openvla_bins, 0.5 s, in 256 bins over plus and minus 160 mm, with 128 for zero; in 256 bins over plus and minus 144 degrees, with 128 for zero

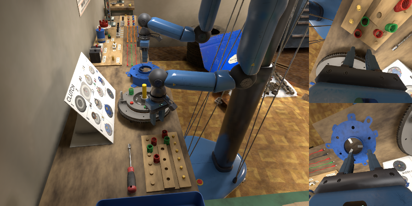R -57 -273 1260, -1 78 62, -4 62 -78, 42. L 12 77 942, -1 78 63, -84 33 -43, 34. Base. Camera 742, 1 -78 -63

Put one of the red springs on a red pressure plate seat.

128 128 128 128 128 128 113 153 154 128 128 128 128 92 128 128 128
